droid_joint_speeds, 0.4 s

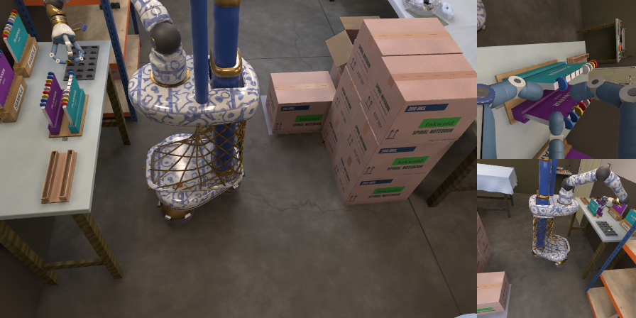R joints 62 57 48 91 7 82 -78, 445 -62 935, -23 82 -53, 62 54 57, 35, tips 0 -26 132, 22 13 133, -23 13 132. Torso joints 514. Base. Camera -21 1178 1915, -12 -58 -80, -99 12 6

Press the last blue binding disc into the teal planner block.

[-0.09, -0.38, 0.07, 0.19, -0.27, -0.22, -0.09, 0.75, 0.000, 0.000, 0.000, 0.000, 0.000, 0.000, 0.000, 0.000, 0.000, 0.000, 0.000, 0.000, 0.000]
